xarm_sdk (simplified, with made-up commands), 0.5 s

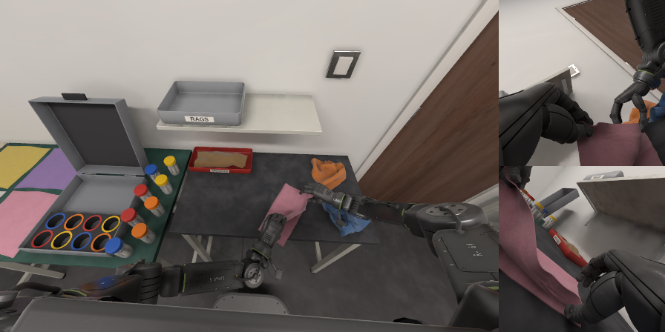R 528 -209 28, 31 51 -81, 43 68 59, 35, tips 13 15 104, 18 63 105, 4 63 105, -11 64 102, -23 65 92. L 397 -101 84, 77 -43 -47, -41 23 -88, 0, tips 12 -34 105, 18 -42 106, 3 -39 106, -10 -38 101, -23 -40 92. Base. Camera 129 3 710, 63 4 -78, 6 -100 0
right.set_servo_cartesian([528.0, -208.6, 28.1, 143.7, -0.3, 148.1])
right.set_gripper_position(365)
right.move_thumb(12.7, 15.5, 104.4)
right.move_index(17.7, 62.5, 105.2)
right.move_middle(3.6, 62.9, 105.3)
right.move_ring(-10.6, 64.2, 101.7)
right.move_little(-22.6, 65.0, 91.7)
left.set_servo_cartesian([397.4, -100.6, 84.1, -117.9, 0.1, -118.9])
left.set_gripper_position(0)
left.move_thumb(12.2, -33.6, 105.1)
left.move_index(18.3, -42.5, 105.6)
left.move_middle(3.5, -39.5, 106.0)
left.move_ring(-9.7, -38.2, 101.0)
left.move_little(-23.1, -39.8, 91.8)
base.move(0.0, 0.0, 0.0)

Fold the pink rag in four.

right.set_servo_cartesian([530.3, -214.6, 24.1, 144.1, 0.0, 148.9])
right.set_gripper_position(235)
right.move_thumb(12.8, 22.2, 104.3)
right.move_index(17.7, 56.7, 105.4)
right.move_middle(3.6, 56.7, 105.2)
right.move_ring(-10.6, 54.4, 101.8)
right.move_little(-22.6, 55.2, 91.7)
left.set_servo_cartesian([397.3, -100.6, 84.1, -117.9, 0.1, -118.9])
left.move_thumb(15.0, -58.7, 93.4)
left.move_index(15.9, -27.0, 98.5)
left.move_middle(4.1, -32.2, 101.4)
left.move_ring(-10.4, -37.6, 100.6)
left.move_little(-23.2, -40.4, 91.8)
base.move(-0.1, 0.0, 0.0)
